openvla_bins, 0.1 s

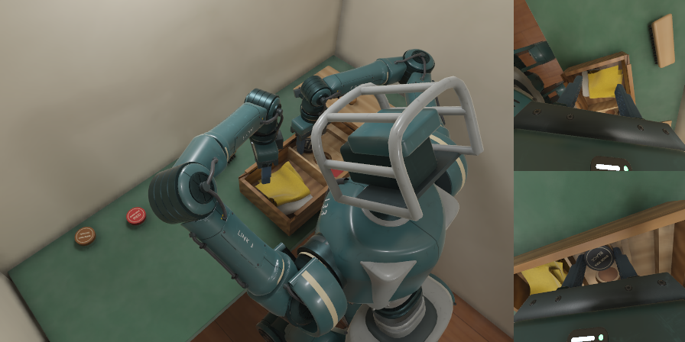R 150 -77 1256, 0 60 80, 80 -48 36, 50. L 13 -7 1048, 1 60 80, -23 -78 59, 60. Base. Camera 1013, -2 -60 -80

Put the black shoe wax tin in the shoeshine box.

128 128 128 128 128 128 142 128 128 128 128 128 128 139 128 128 128
